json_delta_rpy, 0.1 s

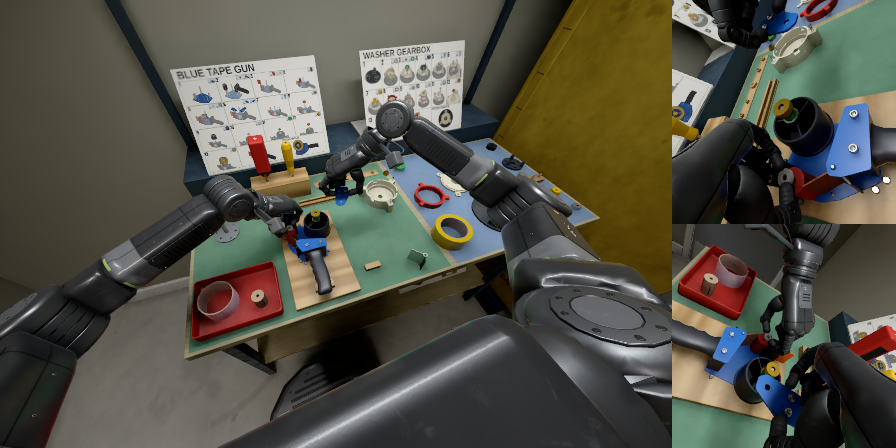R 462 -209 156, 0 1 -100, 32 95 1, 18, tips 17 23 106, 17 69 108, 6 45 64, -10 42 58, -22 41 52. L 477 -58 69, 1 0 -100, -52 86 -1, 6, tips 18 -32 106, 18 -61 108, 7 -45 64, -10 -42 57, -22 -41 52. Base. Head -22 51. Camera 66 -30 577, 58 -24 -78, -38 -93 0

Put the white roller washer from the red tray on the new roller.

{"right": {"grip": 0.16}, "left": {"position": {"x": -0.1, "y": 0.1, "z": -1.0}, "grip": 0.04, "index": {"index_x": 0.0, "index_y": -1.2, "index_z": 1.0}}}
